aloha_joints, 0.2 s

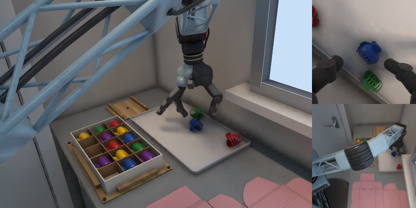R joints 39 58 53 87 -54 63 -72, 811 -108 75, 1 -6 -100, -18 98 -6, 69, tips 0 -47 176, 30 124 157, 0 45 178, -30 123 159. Torso joints 459. Base. Camera 47 -392 527, 77 45 -46, 47 -88 -8
[0.682, 1.005, 0.933, 1.518, -0.947, 1.102, -1.257, 0.45, 0.000, -0.047, 0.176, 0.030, 0.124, 0.157, 0.000, 0.045, 0.178, -0.030, 0.123, 0.159, 0.459, 0.000, 0.000, 0.000]

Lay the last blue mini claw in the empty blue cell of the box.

[0.650, 0.971, 0.887, 1.497, -0.878, 1.120, -0.923, 0.46, 0.000, -0.048, 0.176, 0.030, 0.125, 0.157, 0.000, 0.045, 0.178, -0.030, 0.125, 0.157, 0.460, 0.000, 0.000, 0.000]
